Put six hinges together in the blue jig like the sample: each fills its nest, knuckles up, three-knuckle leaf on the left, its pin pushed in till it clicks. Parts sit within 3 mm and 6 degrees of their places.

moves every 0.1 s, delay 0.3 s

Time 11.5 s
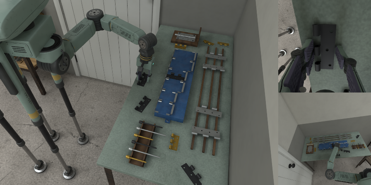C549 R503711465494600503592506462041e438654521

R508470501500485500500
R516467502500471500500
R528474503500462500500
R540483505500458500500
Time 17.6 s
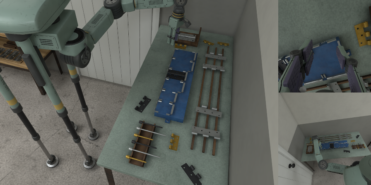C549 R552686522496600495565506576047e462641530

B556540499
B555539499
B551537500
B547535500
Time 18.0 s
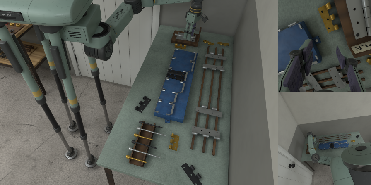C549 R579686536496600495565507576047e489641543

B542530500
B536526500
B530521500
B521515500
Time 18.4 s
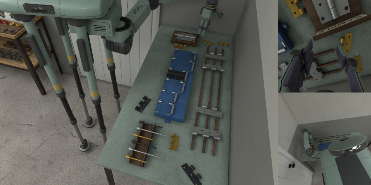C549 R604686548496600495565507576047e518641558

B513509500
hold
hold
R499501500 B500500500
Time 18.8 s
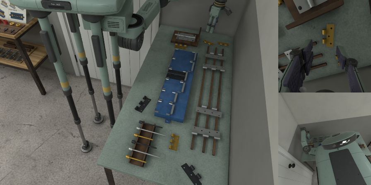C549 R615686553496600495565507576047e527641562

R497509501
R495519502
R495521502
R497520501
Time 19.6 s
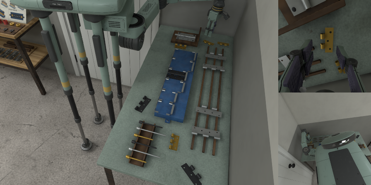C549 R614697554496600495565507576047e526646565

hold
hold
R500510501500499501500
R500520502
R500523502
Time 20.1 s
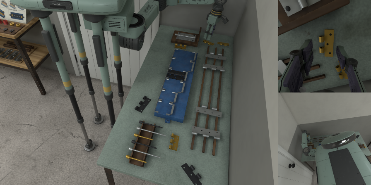C549 R614701554496600495565506576047e526648566

R500518501
R499513500
R500509500500500500482
R500504500
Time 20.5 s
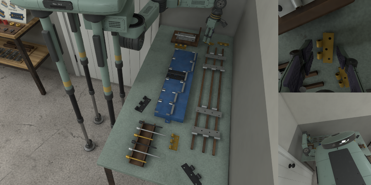C549 R614709555495600495564507576047e527651566

hold
hold
R500502500
hold
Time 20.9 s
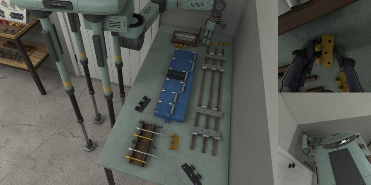C549 R614711555495600495564507576036e526653566

hold
R500488500
R500474500500500500490
R500461500
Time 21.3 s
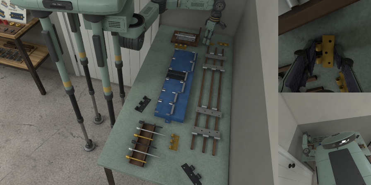C549 R614711555495600495564507576036e526653566

R498458497500502500500
R491462484500510500500
R482471468500520501500
R474484454500526501500
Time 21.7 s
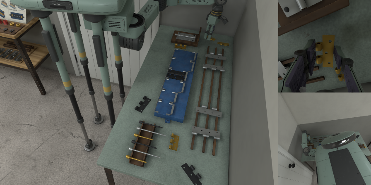C549 R613699555496600495564507576036e526648566

R471494447499527501500e487486502
R469499444499528501500e489485501
R468499444499529501500
R468500444499528501500
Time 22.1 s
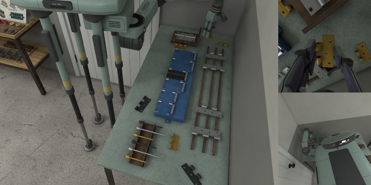C549 R605689540494600497584506555036e523641566

R468501444499528501500
R468500443499529500500
R468500443499529501500
R468500443499528501500
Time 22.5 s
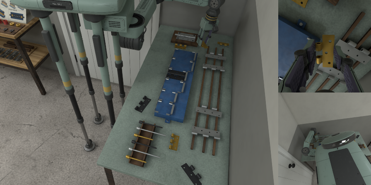C549 R592689517493600500598507517036e520637566

R468501443499528501500
R468500443499528501500
R469500444499528501500
R469500444499528500500
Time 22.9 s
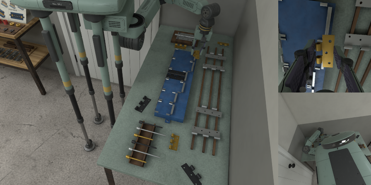C549 R576689490494600503595507471036e529637562

R469500444499528500500
R468500443500528501500
R468500442500528501500
R469500444499528500500
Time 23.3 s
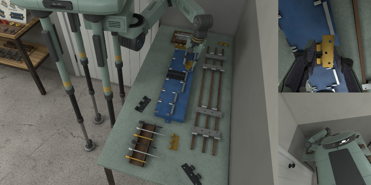C549 R565689470495600505579507439036e540635555

R468500443499529500500
R468500444499528501500e537502435
R468500443499528501500e532503430
R468501443499528501500
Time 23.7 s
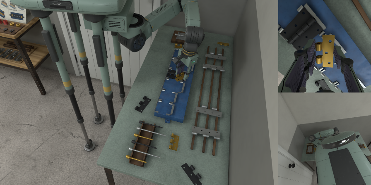C549 R551689446498600507548508412036e558632535

R468502444499528500500
R469508445499528500500
R472516450499527500500
R481523466499522501500
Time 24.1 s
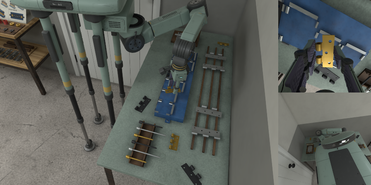C549 R536689420500600508503508400036e572631497

R491525483499515501500
R498516495499507500500
hold
hold
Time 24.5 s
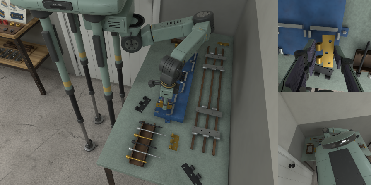C549 R527698405502600508472508404036e574636477

hold
R501503501
R501506501
R501508500
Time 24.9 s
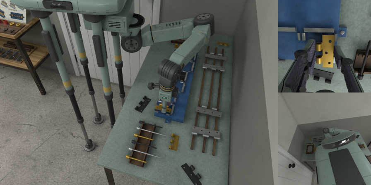C549 R527699405503600507470507405036e574636477

R500508500499500500500
R500506500
R500504500
R500502500
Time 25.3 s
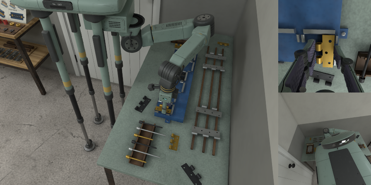C549 R527702405503600507470507405036e575638477

R500501500500500500510
R500500500500500500506
hold
hold
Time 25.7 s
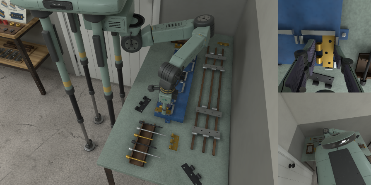C549 R527703405503600506470507405036e575638477

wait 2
R500492500
R500485498500498500507
R502483488500486500500
R505485477500472500500
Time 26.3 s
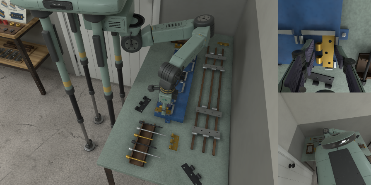C549 R527703405503600506470507405042e575638477

R507491469500463501500
R508496465500460501500
R508499463500459500500
R508499463500460499500
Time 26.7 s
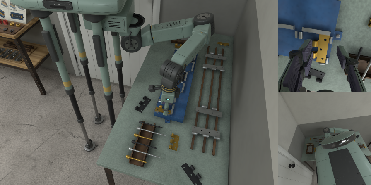C549 R528697400501600507490507401049e573634474

R508500463499460499500
R508502463499460500500
R508505464499460500500
R508507465499461500500
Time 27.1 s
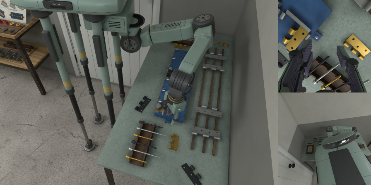C549 R532696383496600507554508416049e569630460

R505510475499469499500
R503512486499479499500
R502509495499489499500
hold
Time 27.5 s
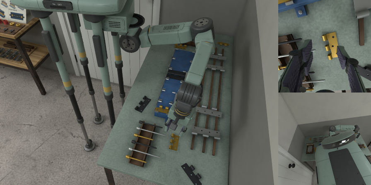C549 R535697369493600504588508454049e566630453

R500500501500500500500
hold
R500502500
R499510500
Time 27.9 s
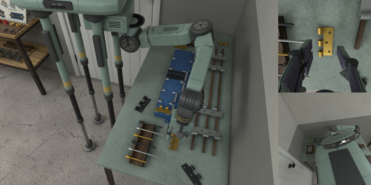C549 R536701365493600502596507473049e566630451

R499518500
R500521500
R500519500
R500514500
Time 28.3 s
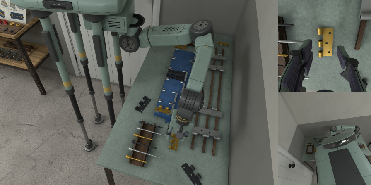C549 R536703366493600502596507472049e566632450

R500508500500500500480
R500503500
R500502500
hold
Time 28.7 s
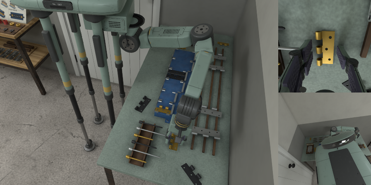C549 R536710365493600502596507472049e567635449

hold
hold
hold
R500491501
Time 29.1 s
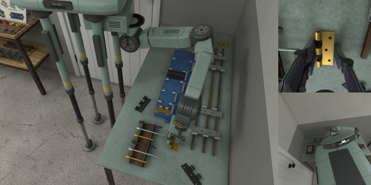C549 R536711365494600502596507472036e567635449

R500479502500498500490
R498469507500486500500
R496467516500472500500e504487520
R495474529500464500500e511499531
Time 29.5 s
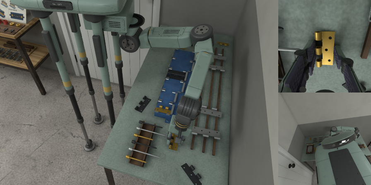C549 R536709366493600502596507472036e566633450

R494485539500462501500e513503539
R492493544501461501500e513506541
R492497546501460500500e509499543
R492500547501461500500e505496543
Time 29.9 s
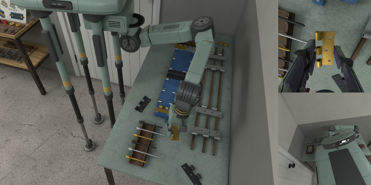C549 R534697372494600499600507506036e568630458

R492501546501462501500e504501542
R491502546501461501500e501498542
R492504544501462501500e499499540
R494508534501469500500e502508530
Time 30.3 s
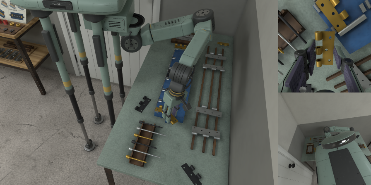C549 R531696394495600495576507565036e573630481

R496510521500479500500e502510517
R498508510501489500500
hold
hold
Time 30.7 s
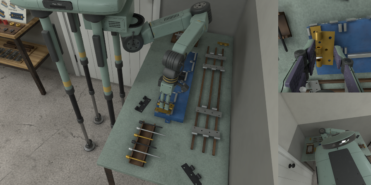C549 R528697409497600493540508591036e573631493

hold
R500501500
R500502500499500501500
R500504500
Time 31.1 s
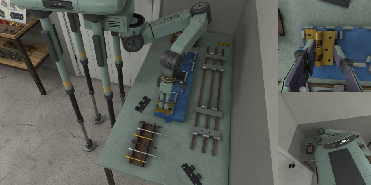C549 R528699411498600494531507595036e573632494

R501505500
R500506500
R500506500
R500505500
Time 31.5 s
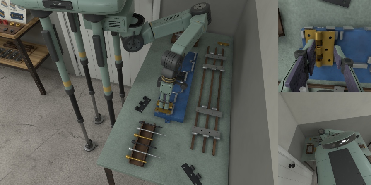C549 R528701412497600493531508595036e573633495

R500504500
hold
R500501500500500500510
R500501500500500500506
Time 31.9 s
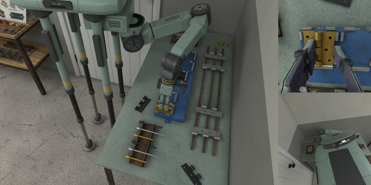C549 R528703411497600493531508595036e574634495

hold
hold
hold
hold
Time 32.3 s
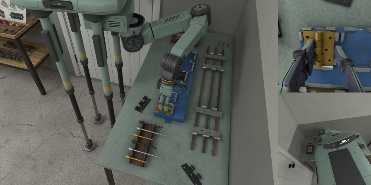C549 R528703411497600493531508595042e574634494

R500492500
R502484503500500500517
R512482515501500499500
R523484528
R531491538501500500500
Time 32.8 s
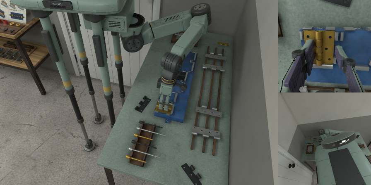C549 R528701412497600493531508595042e573633494

R534496543502500500500e486512558
R535500544e482514555
R536501545502499499500e479516553
R536500544502499499500e476512548
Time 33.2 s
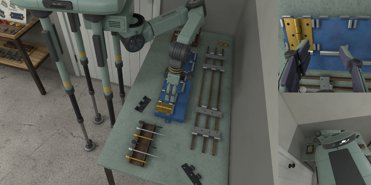C549 R538696424498600494531506595059e570633510

R537500545503500499500e475513544
R537500545e473511540
R536501544502500500500e473510535
R537501544502499499500e474508529
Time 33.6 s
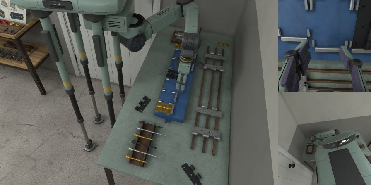C549 R553695443499600496530504595059e561639533

R537500545503500499500e476509526
R535500544e478507521
R536500543502500499500e479506519
R537501544502499499500
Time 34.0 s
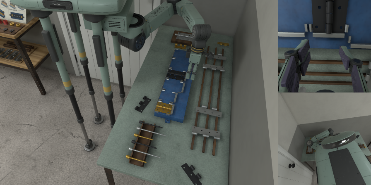C549 R570696464499600499530502595059e547645551

R536501544502499499500
R535500544502500499500
R536500544502500499500
R537500544503500499500e490485504
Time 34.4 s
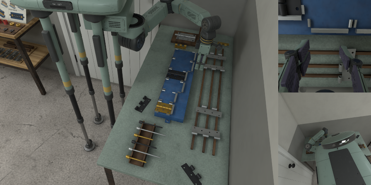C549 R586696482499600501529500596059e539648558

R537501544e492482502
R536500543502499498500e496492501
R535502542502499498500e501502500
R527506532
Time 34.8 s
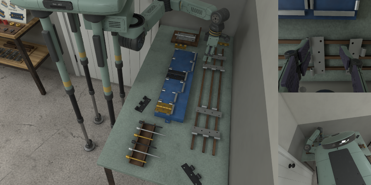C549 R599696499500600503529497596059e536646560

R518509520
R509507510
hold
hold
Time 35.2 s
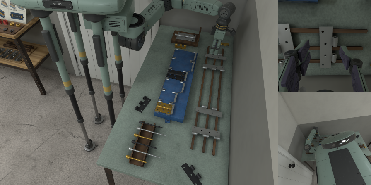C549 R612697514501600504528496596059e535645560

R501499499501500500500
hold
R500500500
R499502500
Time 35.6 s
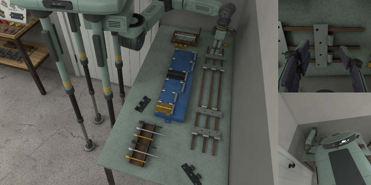C549 R613698516501600505529495596059e536646560

R500510500
R501518499
R500521499
R500520500
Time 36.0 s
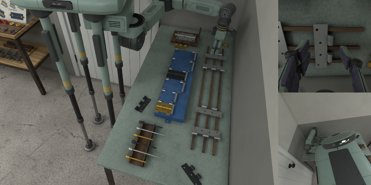C549 R613700516501600505528494596059e536646560

R500513500
R500507500500500499480
R500504500
hold
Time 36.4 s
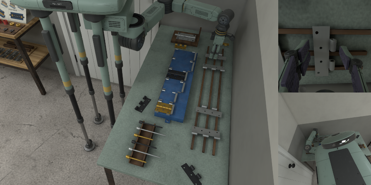C549 R613707516501600505529494596059e536650561

R500501500
hold
hold
R500491500
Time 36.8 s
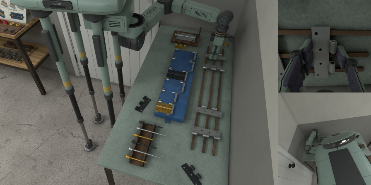C549 R613709516502600505529494596046e536651561

R498479500500500500490
R488470498
R476470497
R464479495
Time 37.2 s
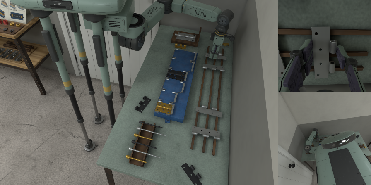C549 R613706516502600505529494596046e536650561

R455490494500501501500
R451497493
R450499492
R449499492e469503512
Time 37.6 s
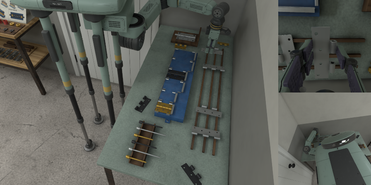C549 R602696514503600506529494596046e529644564

R448500493
R448502493499501501500
R451504493
R463507494
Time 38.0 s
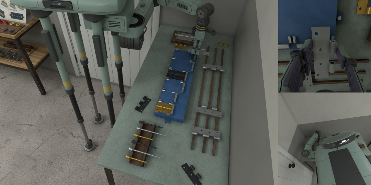C549 R578696511503600506529493595046e512644571

R476510496
R489507498
R496503499
hold
